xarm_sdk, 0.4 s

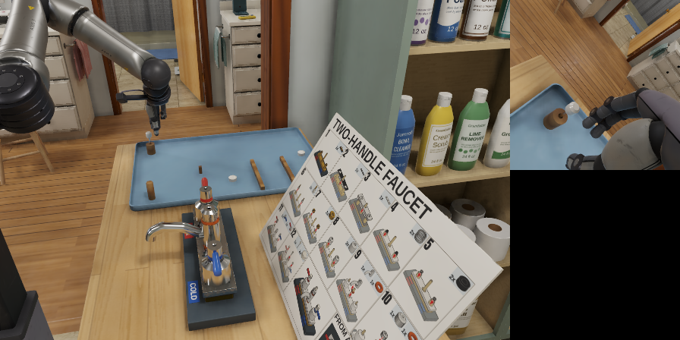R 336 -378 980, -1 3 -100, 100 5 -1, 28, tips 13 19 105, 20 60 105, 5 59 105, -8 34 55. Base. Camera -715 -450 1438, 85 -16 -50, -19 -98 -1
arm.set_servo_cartesian([336.3, -377.6, 979.7, -179.6, -2.0, 92.9])
arm.set_gripper_position(295)
arm.move_thumb(12.6, 18.9, 104.6)
arm.move_index(19.9, 59.6, 105.2)
arm.move_middle(5.3, 59.4, 105.0)
arm.move_ring(-8.2, 33.9, 55.0)
base.move(0.0, 0.0, 0.0)

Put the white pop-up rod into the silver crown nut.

arm.set_servo_cartesian([380.7, -351.9, 970.2, -180.0, 0.0, 103.7])
arm.set_gripper_position(294)
arm.move_thumb(12.7, 19.3, 105.1)
arm.move_index(19.9, 59.8, 105.2)
arm.move_middle(5.3, 59.5, 105.0)
arm.move_ring(-8.2, 33.9, 54.9)
base.move(-0.1, -0.1, 0.0)
